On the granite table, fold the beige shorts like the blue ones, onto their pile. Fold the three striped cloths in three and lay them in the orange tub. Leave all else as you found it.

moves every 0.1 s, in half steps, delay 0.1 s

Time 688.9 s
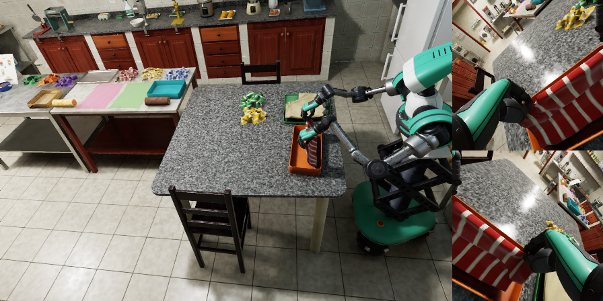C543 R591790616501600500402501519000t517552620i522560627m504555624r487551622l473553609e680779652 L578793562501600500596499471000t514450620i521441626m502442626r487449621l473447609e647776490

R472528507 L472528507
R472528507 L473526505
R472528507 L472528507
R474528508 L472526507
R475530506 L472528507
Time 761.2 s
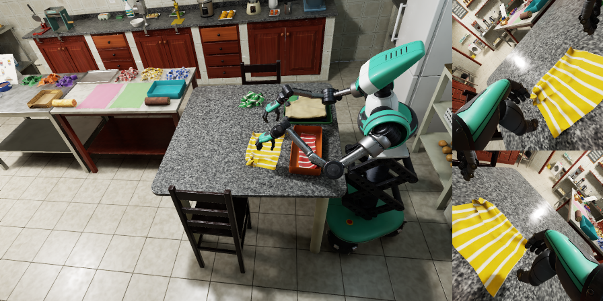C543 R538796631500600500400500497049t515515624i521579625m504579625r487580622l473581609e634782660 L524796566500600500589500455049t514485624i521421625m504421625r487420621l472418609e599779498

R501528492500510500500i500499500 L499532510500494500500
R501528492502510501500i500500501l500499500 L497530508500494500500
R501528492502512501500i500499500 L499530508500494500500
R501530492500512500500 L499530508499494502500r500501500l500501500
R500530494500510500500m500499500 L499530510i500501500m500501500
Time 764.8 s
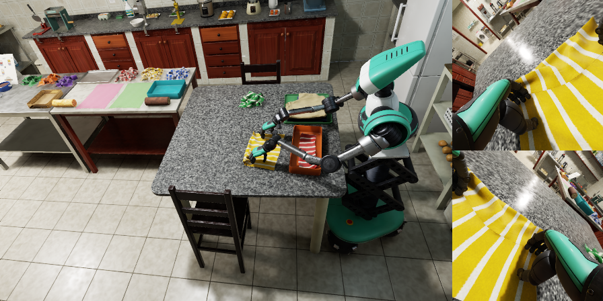C543 R530828627498600500404498526045t515517624i521577625m504576625r487577622l473579609e634791648 L512830575500600500595500469044t515483624i521423625m504423625r487423622l472421609e600785514

Ri500499500
L500510500
hold
Ri500499501
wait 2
Rt500501500
R502512501 L501510498499500497500t499500501
Rt500503500i500498500m500498500r500498500l500498500 L499510496496500499500r500503500l500503500
Rt501509499i500494499r500493500l500493500 Lt500489498i500506499m500503499r500506500l500506500
Rt501519497i500489498m500495499 L499510496500500500500t501477495i500513498m500506499r500506500l500506500
R502512501501500498500t503530492i500482496m500492498r500494500l500495500 Lt503465489i500519496m500510498r500505500l500505500
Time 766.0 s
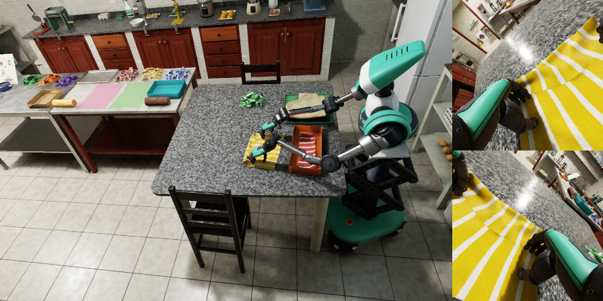C543 R530828628497600500404498526041t515519624i521575626m504575625r487575622l473576609e635791648 L512830575500600499595499469042t515481625i521424625m504424625r487425622l473423609e600785514

R502510501t503533488i500479495m500489497r500495500l500496500 L501508498499500502500t504468487i499519495m500511497r500504500l500504500
R502508501502500501500t502521492m500491498r500494500l500494500 L501506498499500502500t502481492i499514496m500510498r500506500l500506500
R502508501t500504499i500492499m500495500r500493500l500493500 L501506498501500503500t500497500i500507499m500505500r500507500l500507500
R502508501501500503500t499497502i499496500m500498501r500494500l500494500 L501506498501500503500t500503502i500504500m500501501r500506500l500506500
R502510501t499495503i499497500r500496500l500496500 L501508498499500502500t499505503i500503500m500500501r500504500l500504500
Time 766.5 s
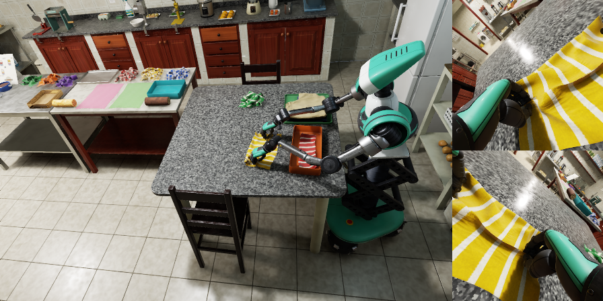C543 R530829628496600501404496526000t517547617i521560623m504562622r487565622l473567609e635791648 L512831575498600501595502469000t517453617i520439623m504438622r487434622l473432609e601786513

Rt499492503i499500500m500502501r500499500l500499500 L500510500499500502500t499508504i500500501m500499502r500501500l500501500
R502512501500500500500t499488505i500503502m500502502r500502500l500502500 L501510498499500502500t498516506i500494502m500498502r500498500l500498500
Rt499487504i501506502m500502502r500504500l500503500 L501510498499500502500t499515505i501494503m500498502
R502512501502502501500t499492503i501504502m500500501r500501500l500501500 Lt499508503i501497502m500500502r501500500l500499500
R502514501502502501500t499500501i500501501r500496500l500495500 L501512498500500500500t500501501m500500501r500504500l500504500
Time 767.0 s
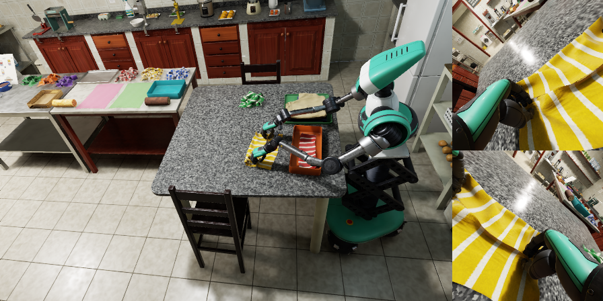C543 R530829627494600501404494526009t516537622i520559624m504563625r487563622l473565609e636792649 L512830575495600501595505469011t515463622i521437625m504436625r487436622l473434609e602787512

Rt500511497i500495499m500497499 L503514499499500502500t501490497i500506498m500503499r500505500l500505500
R501514503500500500500t502522491i499488496m500494498r500496500 L503514499499500502500t502480492i499512495m500506497r500505500l500505500
R499514502501500503500t504529485i499483493m500491496r500497500l500498500 L500512500499500502500t504472487i499516494m500509496
Rt504525487i499484494m500492497 L498508499501500503500t503475487i499515494m500508497
Rt504524486i500484493r500498500l500498500 L501508498t503475486
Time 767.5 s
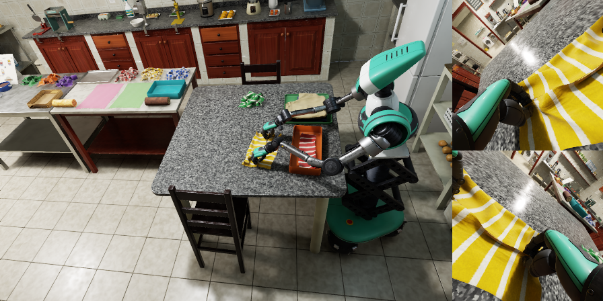C543 R530829627491600502404491527000t516545620i520558624m504558623r487559622l473560609e637793649 L512831575493600502595507469000t516456621i521442623m504440624r488442622l473439609e603788511

R501512503500500500500t504525486i500483493m501496499r500498500 L499510497t503475486i499516494m501507498r500501500l500501500
Rt504525486i500482493m501495499r500498500l500498500 L499510497499500502500t503475485m501508497l500502500
R500512500502500501500i499481493l500498500 Lt503474485i499517493r500502500
R500512500502500501500t503526486m500495498r500498500 L499512497499500502500i499518493m500508497l500502500
Rt503526485i497480492m500494497r500498500l500498500
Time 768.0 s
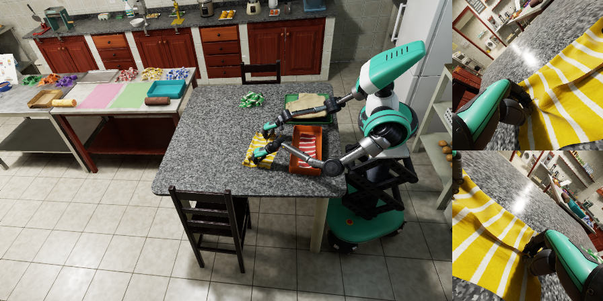C543 R530829628489599503404488527000t517547620i522559624m504555623r487556622l473558610e638793650 L512831575490599503594510469000t516455621i521441624m505441624r488443622l473441609e603789510

Lr500501500
Ri498479491r500498500l500498500 Lt503473485m500509497l500501500
Rm501494498 L500512500i498518493r500501500
hold
Lt503472484i498519492r500501500l500501500
Rt505526485
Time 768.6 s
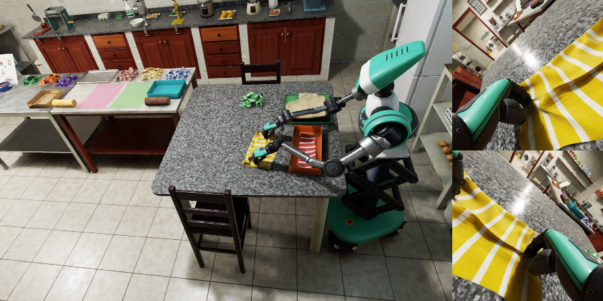C543 R530829627488599503404487526000t515547620i518559625m504555623r487553622l473555609e638794650 L512831575489599503594511469000t517455621i523442625m504442624r488445622l473443609e604789509

R499504504 L498502499m501509496r500501500
R499490504499498496500 L498490499
R497470503 L498470499501500498500i495519492l500501500
R497450501499496496500i502478491 L498448499501500498500r500501500
R498440499m501493497 L502438501501498498500
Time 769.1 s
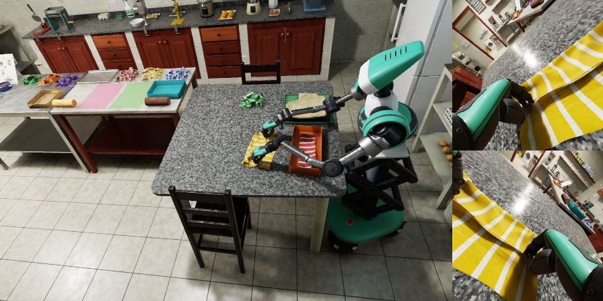C543 R529825628490599503404489525000t515548621i518559625m504555623r487553622l473555609e638793650 L512827575490599503594510469000t514451620i523443625m505442625r488446622l473444609e603788509

R497438501499496497500 L503438499i497519492m500510495
R497440501499496497500 L503440499499498497500t506475485
R497440503 L503440499
R497442501501498498500 L504440499499498497500
R497442501499496496500 L506440500499498497500m501512495
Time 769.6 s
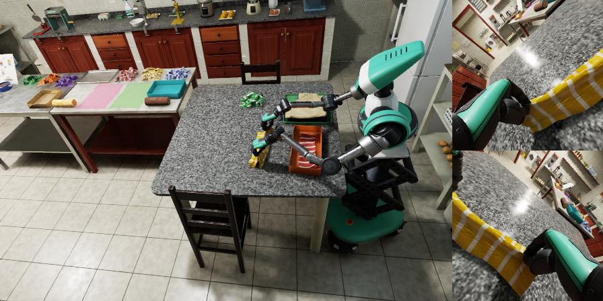C543 R529809628492600502403491523000t515548621i517559625m504555624r487553622l473555609e633788651 L512811574492600502595508470000t509452620i516442625m504440625r488447622l473445609e600784509

R497440501 L507440498499498497500t510474485
R497442501499498497500 L507440498499498497500
R500442500501498498500 L507440498i504521491
R501440498501496498500 L511442500501498498500l500501500
R505442498 L514442496
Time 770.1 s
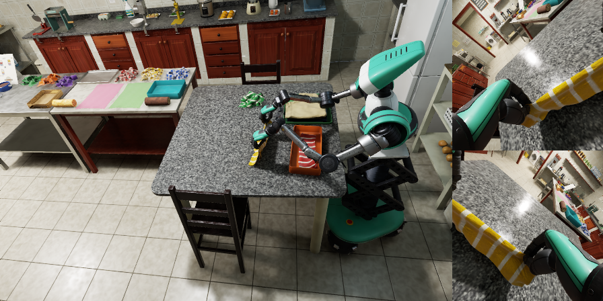C543 R529794628494600502402494520000t515548621i517559625m504555624r487553622l473555609e628782651 L514796574494600501596507472000t510452620i517442625m504440626r488447622l473445609e597779510

R509442499e488476509 L517444495e489478494
R515444499 L518444496499500497500
R520444499 L523444495
R523446495 L525444494
R525448494499498497500 L526448492500498500500
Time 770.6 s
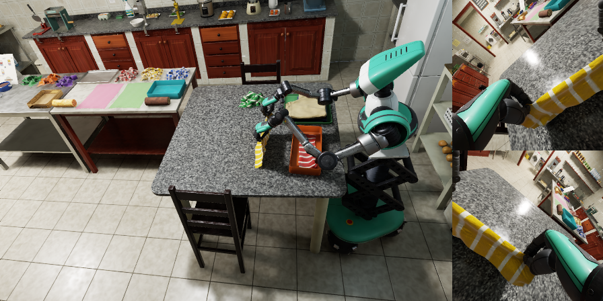C543 R532780628494600502402494519000t515548621i517559625m504555624r487553622l473555609e626776652 L519781573495600502596505473000t510452620i518442625m504440626r488447622l473446609e594774509

R528448493 L530448494
R530448494 L532450494
R532450492 L532450492499500497500
R534452493 L532452492
R530460494 L530460494
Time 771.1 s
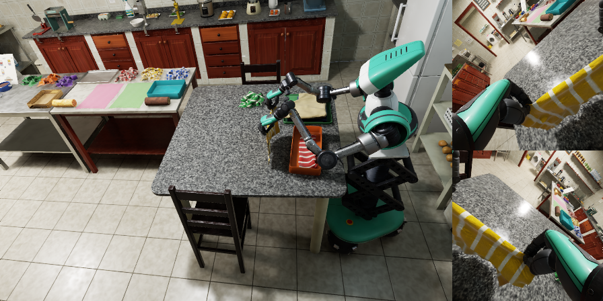C543 R539767626495600501402495519000t515548621i517559625m504555624r487553622l473555609e624772653 L526768571495600501596505474000t510452620i518442625m504440626r488447622l473446609e593771508

R523470495501498498500 L523472495
R513482498 L514484496
hold
L500498500
hold
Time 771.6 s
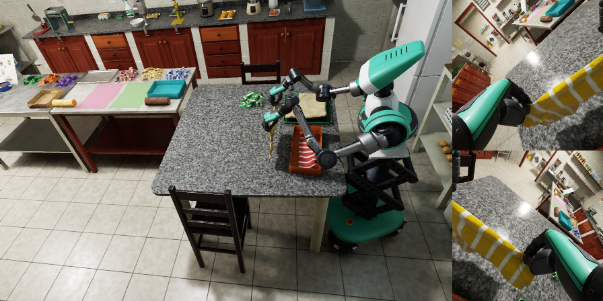C543 R544761625496600501402495518000t515548621i517559625m504555624r487553622l473555609e623770654 L531763570496600501596505473000t510452620i518442625m504440626r488447622l473446609e592769508

hold
hold
hold
hold
hold
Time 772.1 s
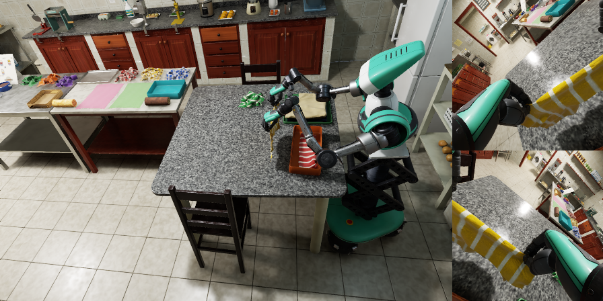C543 R544761625496600501402496518000t515548621i517559625m504555624r487553622l473555609e623770654 L530763571496600501596504473000t510452620i518442625m504440626r488447622l473446609e592768508

hold
hold
hold
hold
hold
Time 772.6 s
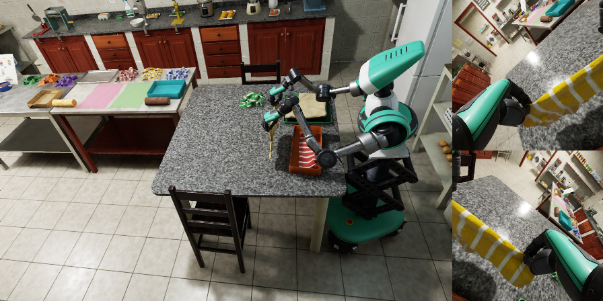C543 R543761625496600501402496518000t515548621i517559625m504555624r487553622l473555609e623770654 L530763571496600501596504473000t510452620i518442625m504440626r488447622l473446609e592768508

hold
hold
hold
hold
hold
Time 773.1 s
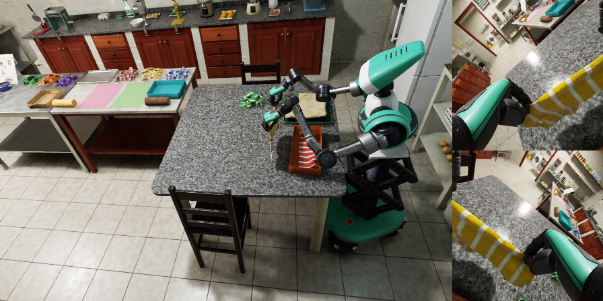C543 R543761625496600501402496518000t515548621i517559625m504555624r487553622l473555609e623770654 L530763571496600501596504473000t510452620i518442625m504440626r488447622l473446609e592768508

hold
hold
hold
hold
hold
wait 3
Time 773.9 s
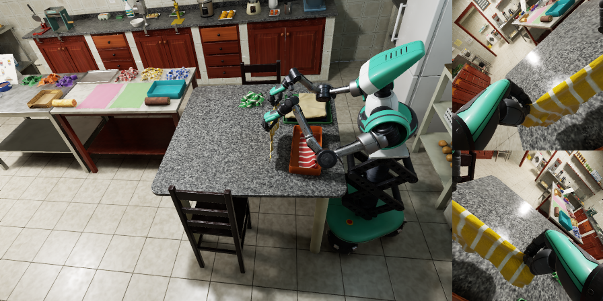C543 R543761625496600501402496518000t515548621i517559625m504555624r487553622l473555609e623770654 L530763571496600501596504473000t510452620i518442625m504440626r488447622l473446609e592768508

hold
hold
hold
R507496498 L507496498
R514492496 L516494497
R524488494 L525490496
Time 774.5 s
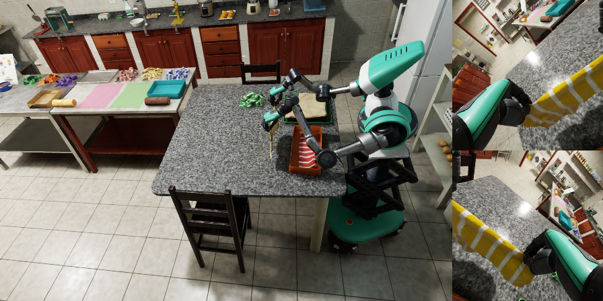C543 R544761625496600501402496518000t515548621i517559625m504555624r487553622l473555609e623770654 L531763570496600501596504473000t510452620i518442625m504440626r488447622l473446609e592769508

R530486494 L529486496
R534486493500502500500 L532484494500502500500
R534486495 L531486496
R527488495 L527490497
R518490496500500500500 L520492497
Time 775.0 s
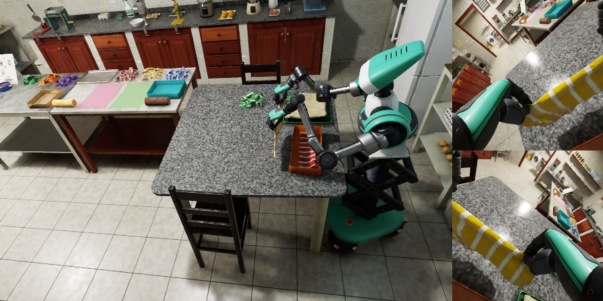C543 R551758623495600501402495519000t515548621i517559625m504555624r487553622l473555609e624771655 L538760569495600501596505473000t510452620i518442625m504440626r488447622l473446609e592769507

R510494497
hold
hold
hold
L502498501
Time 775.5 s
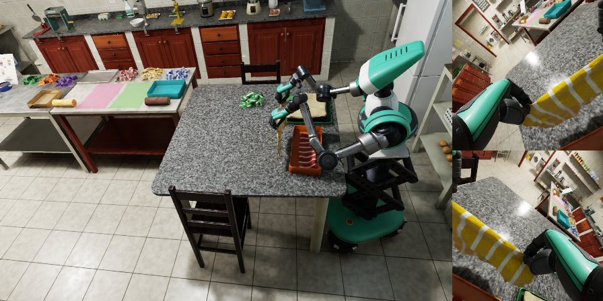C543 R554757623495600501402495519000t515548621i517559625m504555624r487553622l473555609e624772655 L540759569496600501596505473000t510452620i518442625m504440626r488447622l473446609e593769506

B493500500
B481500499
B466500498
L514492496501500503500 B453500497
B443500497
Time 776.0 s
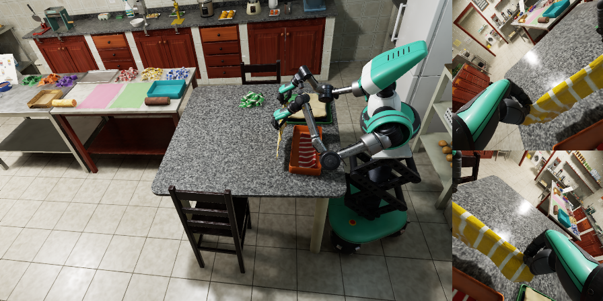C543 R559758622496600501402496519000t515548621i517559625m504555624r487553622l473555609e631771654 L545760568496600501596504472000t510452620i518442625m504440626r488447622l473446609e599769505

R509496499499500502500 B438500497
B437500497
B440501497
L497500501 B447501497
R498500499 B457500498
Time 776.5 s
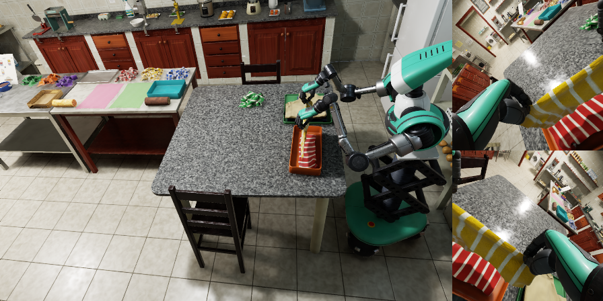C543 R592757616495600501402495520000t515548621i517559625m504555624r487553622l473555609e663772647 L578758563495600502596505471000t510452620i518442625m504440626r488447622l473446609e629770499

B470500498
B485500499
hold
hold
hold
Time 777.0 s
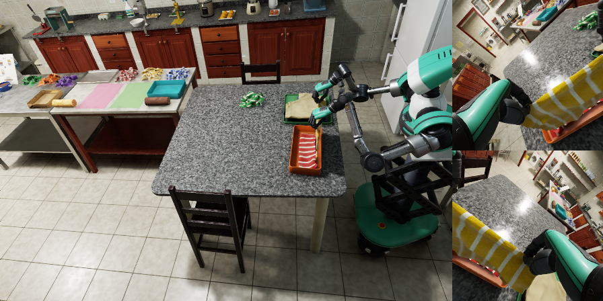C543 R606757614495600501402495520000t515548621i517559625m504555624r487553622l473555609e676772645 L591758560495600502595505471000t510452620i518442625m504440626r488447622l473446609e642770497

hold
hold
hold
hold
hold
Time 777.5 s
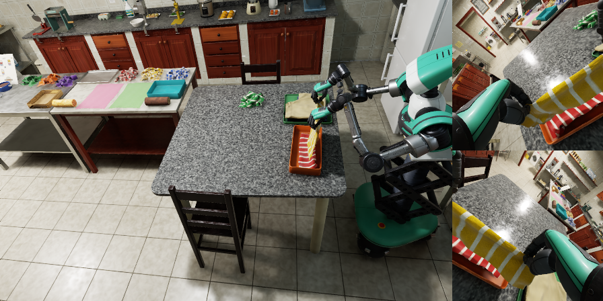C543 R605757614495600501402495520000t515548621i517559625m504555624r487553622l473555609e676772645 L591758560495600502596505471000t510452620i518442625m504440626r488447622l473446609e641770497

hold
hold
R503504499 L503504499
R501510498 L501510498
R501518498499500497500 L501518496499500497500
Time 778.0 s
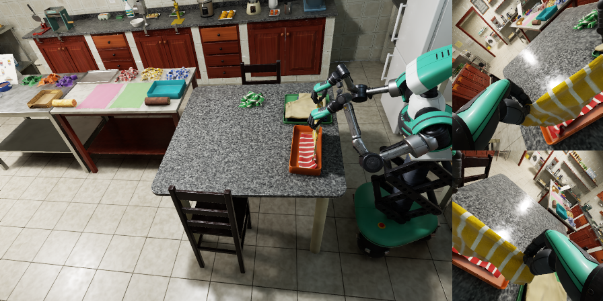C543 R605757614495600501402495520000t515548621i517559625m504555624r487553622l473555609e676772645 L590759560495600502596505471000t510452620i518442625m504440626r488447622l473446609e642770497

R501520496499500496500 L501520496
R501522496 L503524497499502496500
R502522494499500497500 L503524497
R501524496499500497500 L502522494499500497500
R501524496499500496500 L502522494497500497500
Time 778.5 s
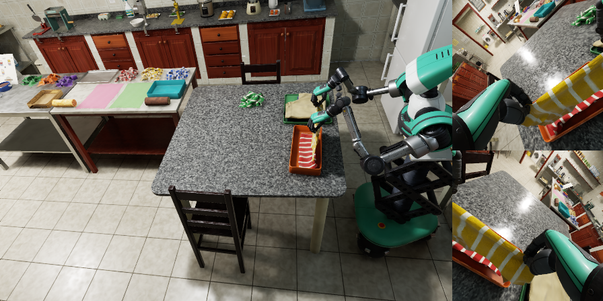C543 R605763613498600500402498520000t515548621i517559625m504555624r487553622l473555609e678775644 L591765560498600501595502470000t510452620i518442625m504440626r488447622l473446609e643773495

R501518496 L501520496
R501514496 L501514498
L501506498
R500502500
hold
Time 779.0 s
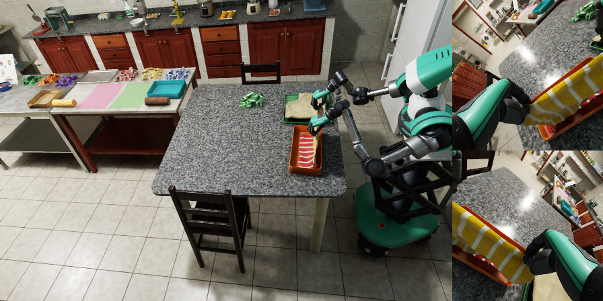C543 R605767612500600500402500520000t515548621i517559625m504555624r487553622l473555609e679777644 L591769559499600500595501470000t510452620i518442625m504440626r488447622l473446609e644775494

hold
hold
hold
hold
hold
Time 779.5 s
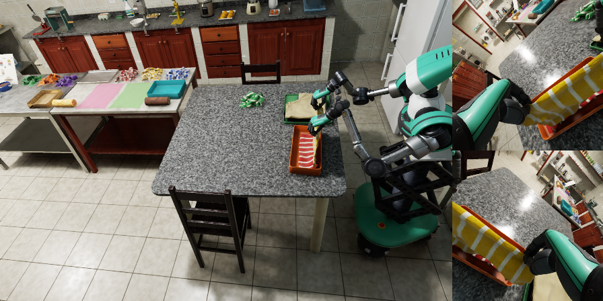C543 R605767612500600500402500520000t515548621i517559625m504555624r487553622l473555609e679777644 L591769559499600500595501470000t510452620i518442625m504440626r488447622l473446609e644775494

hold
hold
hold
hold
hold
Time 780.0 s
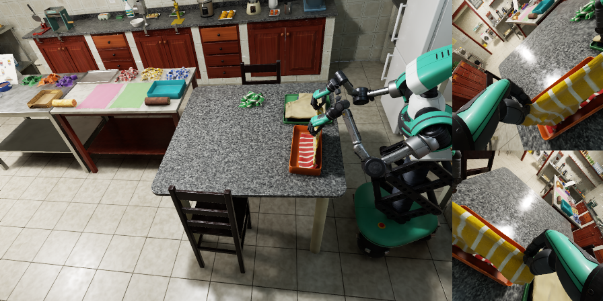C543 R605767612500600500402500520000t515548621i517559625m504555624r487553622l473555609e679777644 L591769559499600500595501470000t510452620i518442625m504440626r488447622l473446609e644775494

hold
hold
hold
R503506499 L503508499
R505516498500498500500 L505516498501500498500
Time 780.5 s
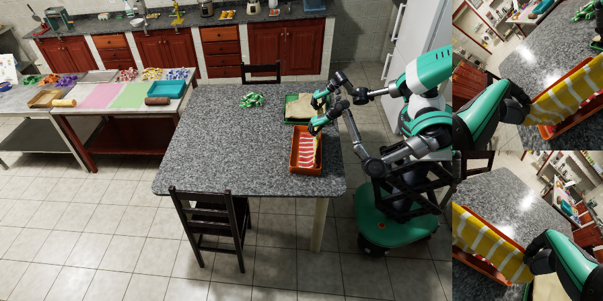C543 R605767612500600500402500520000t515548621i517559625m504555624r487553622l473555609e679777644 L591769559499600500595501470000t510452620i518442625m504440626r488447622l473446609e644775494

R508526496 L508528496
R508534496 L508532496
R507538498 L507538498
R504538499501500498500 L503538499
R492532504 L491532501
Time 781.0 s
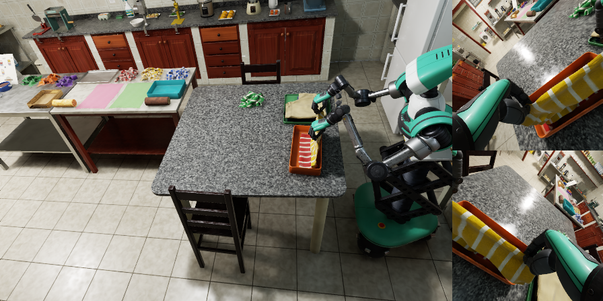C543 R607775611500600500402500520000t515548621i517559625m504555624r487553622l473555609e682781645 L593777558500600500595500470000t510452620i518442625m504440626r488447622l473446609e647779491

R479524505 L479524505
R468516508 L469516508
R463510508 L464510511
R463510508 L462510510
R467514509 L465514509500500500500
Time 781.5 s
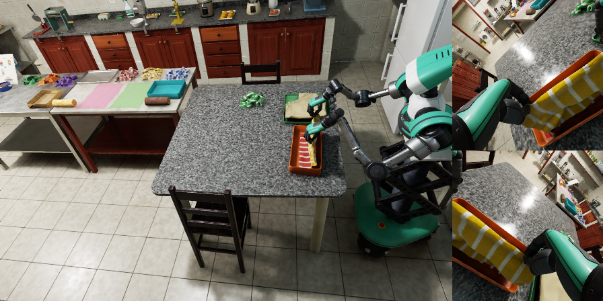C543 R600780613501600500402501520000t515548621i517559625m504555624r487553622l473555609e682782644 L586782560501600500595500470000t510452620i518442625m504440626r488447622l473446609e648780492

R469520508 L468520508
R469524508 L469522508
R472528507 L472526507
R472528507 L474528508
R475528506 L474530508
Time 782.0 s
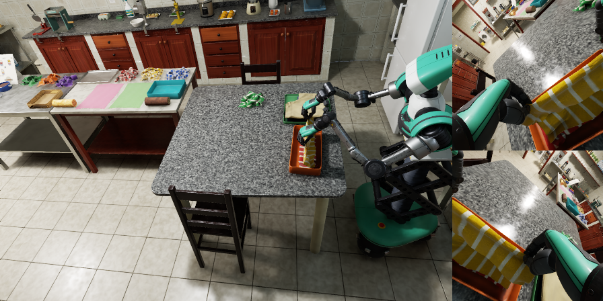C543 R592787615501600500402501519000t515548621i517559625m504555624r487553622l473555609e681782643 L578788562501600500595499470000t510452620i518442625m504440626r488447622l473446609e647780495

R475528506 L475528506
R475530506 L475528506
R475530506 L476530506
R476530506 L476530506
R476530506 L476532506
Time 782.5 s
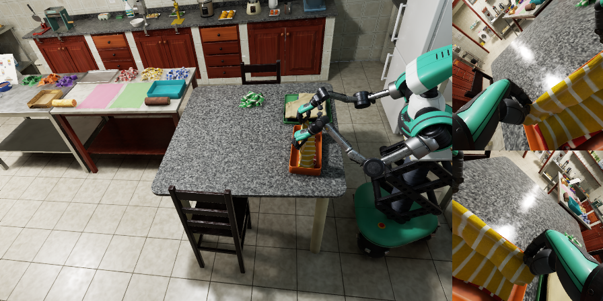C543 R585794617501600500402501519000t515548621i517559625m504555624r487553622l473555609e680782641 L571796563501600500595499470000t510452620i518442625m504440626r488447622l473446609e647780498

R478532507 L478532507
R479532505 L479532505
R482534504 L481532506
R483532505 L482532504
R486528504 L486528504
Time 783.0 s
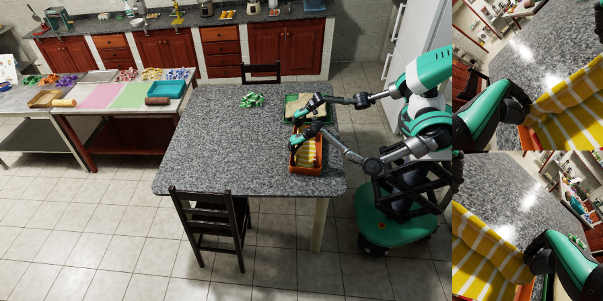C543 R579803618501600500402501520000t515548621i517559625m504555624r487553622l473555609e679782639 L566805565501600500595499470000t510452620i518442625m504440626r488447622l473446609e647781501

R491520501 L490520503
R496510501 L497510501
L500504500
R502500501
hold
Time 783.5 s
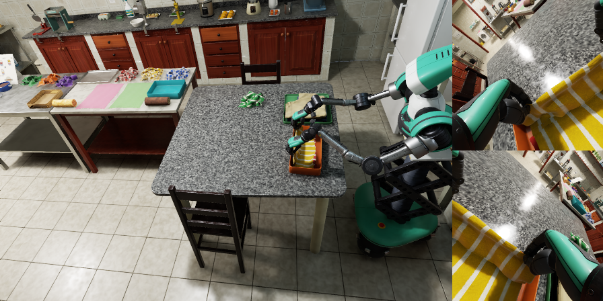C543 R578807619500600500402500519000t515548621i517559625m504555624r487553622l473555609e679783638 L564809565501600500595500470000t510452620i518442625m504440626r488447622l473446609e647781502

hold
hold
hold
R500496500 L500494500
R497494501 L497490501
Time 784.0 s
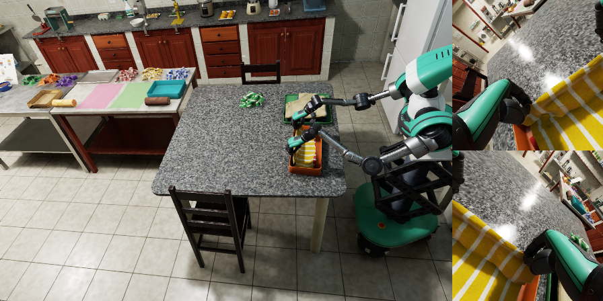C543 R578807619500600500402500520000t515548621i517559625m504555624r487553622l473555609e679783638 L564809565500600500595500470000t510452620i518442625m504440626r488447622l473446609e647781502

R496490501 L497484501
R496490501497500501500 L497482501
R497488501 L496480501
R497488501 L496480501
R497488501 L496480501
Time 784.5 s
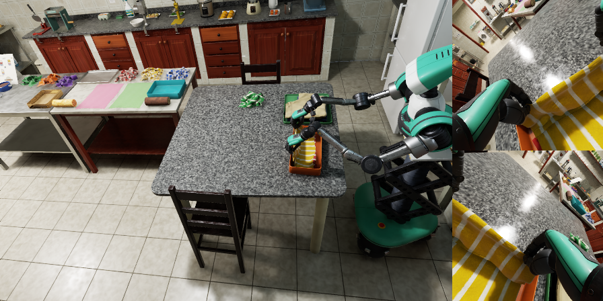C543 R577805619500600499402500520000t515548621i517559625m504555624r487553622l473555609e679782638 L563805566500600500595500470000t510452620i518442625m504440626r488447622l473446609e646780503

R497488501 L498480499
R497488501 L498480499
R498488499 L498480499
R500492500 L498482499
R500494500 L500486500
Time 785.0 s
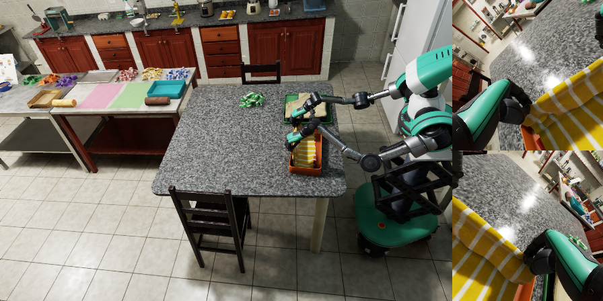C543 R576802619500600499402500520000t515548621i517559625m504555624r487553622l473555609e678781638 L562800566500600500595500470000t510452620i518442625m504440626r488447622l473446609e645777504

R500496500
hold
R500498500 L500500500
hold
hold
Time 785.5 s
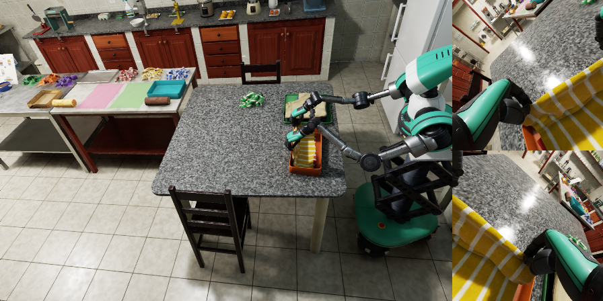C543 R576801619500600499402500520000t515548621i517559625m504555624r487553622l473555609e677780638 L562799566500600500595500470000t510452620i518442625m504440626r488447622l473446609e644777504

hold
hold
hold
R497500501 L497498501
R493498502 L493498502
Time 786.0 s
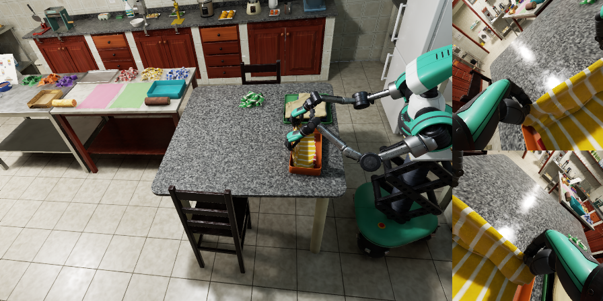C543 R576801619500600499402500520000t515548621i517559625m504555624r487553622l473555609e677780638 L562799566500600500595500470000t510452620i518442625m504440626r488447622l473446609e644777504

R487498502 L489500502
R484498503502502501500 L484500503499500502500
R483500505 L483500505
R483500505 L483500505
R483502505 L483502505
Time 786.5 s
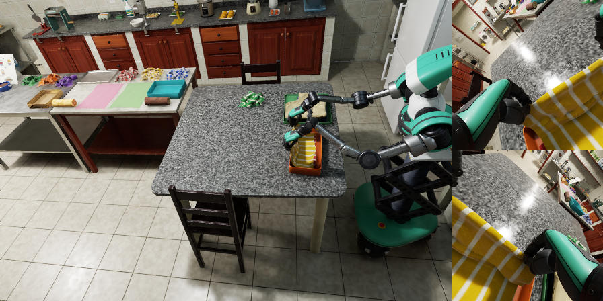C543 R572801620500600500402500520000t515548621i517559625m504555624r487553622l473555609e675778636 L558799567500600500595500470000t510452620i518442625m504440626r488447622l473446609e643775506

R484504503 L483506505
R486506504 L486510504
R489508502 L489512502
R490512503 L490514503
R493512502 L493514502
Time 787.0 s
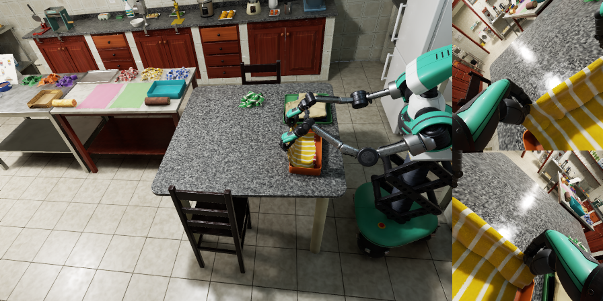C543 R568803621500600500402500520000t515548621i517559625m504555624r487553622l473555609e673776634 L555801568500600500595500470000t510452620i518442625m504440626r488447622l473446609e642773509

R495510502 L493512502
R496508501 L496508501
hold
R500500500
hold
hold
